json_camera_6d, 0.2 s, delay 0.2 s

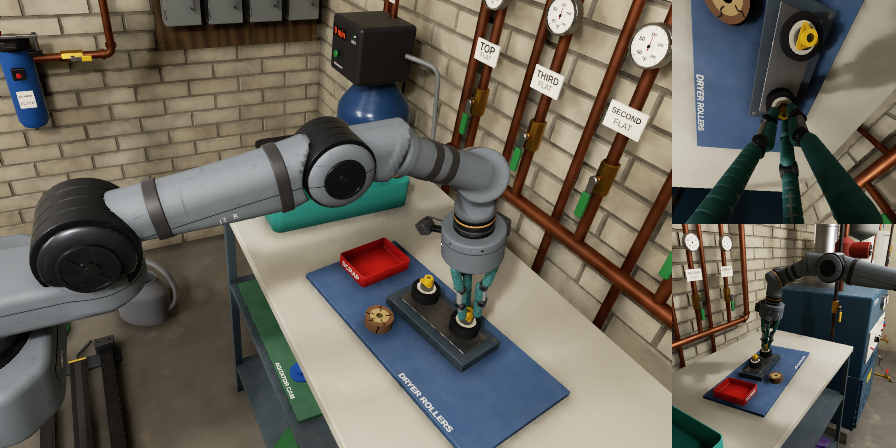R 240 152 924, 12 76 64, -7 -64 77, 16. Base. Camera 1602, 7 -81 -58
{"arm": {"position": [0.240, 0.152, 0.924], "rotation": [-0.989, 0.143, 0.023, -0.074, -0.638, 0.767], "gripper": 0.016}, "base": [0.000, 0.000, 0.000]}

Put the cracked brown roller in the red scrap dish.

{"arm": {"position": [0.240, 0.150, 0.923], "rotation": [-0.989, 0.143, 0.024, -0.074, -0.639, 0.766], "gripper": 0.068}, "base": [0.000, 0.000, 0.000]}
